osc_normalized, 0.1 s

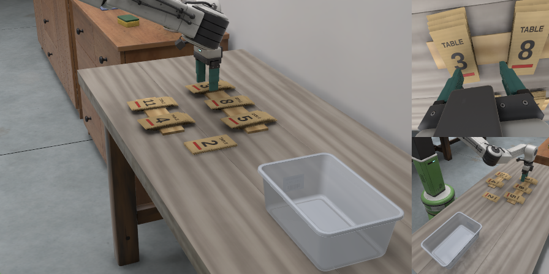R 805 297 849, -1 -1 -100, 6 -100 1, 76. Base. Camera 113 -1283 1498, 36 82 -44, 92 -40 0

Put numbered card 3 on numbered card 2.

[0.030, 0.072, -0.004, 0.011, 0.002, 0.011, -0.61, 0.000, 0.000, 0.000]
